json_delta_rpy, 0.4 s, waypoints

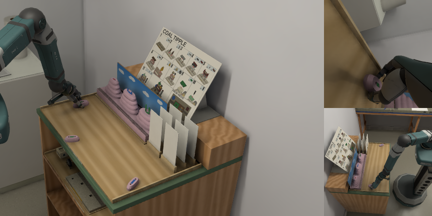R 538 391 22, 54 -11 -83, 24 97 3, 22, tips 12 20 124, 15 70 125, 6 44 74. Camera -8 -1338 1161, 42 73 -54, 89 -46 7

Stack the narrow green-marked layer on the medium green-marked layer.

{"arm": {"position": {"x": 0.7, "y": -1.3, "z": 0.3}, "rotation": {"roll": 5.2, "pitch": 18.9, "yaw": -18.3}, "grip": 0.04, "thumb": {"thumb_x": 4.7, "thumb_y": 6.0, "thumb_z": -0.3}, "index": {"index_x": 0.6, "index_y": -5.8, "index_z": -1.3}, "middle": {"middle_x": 0.0, "middle_y": 0.1, "middle_z": -5.2}}}
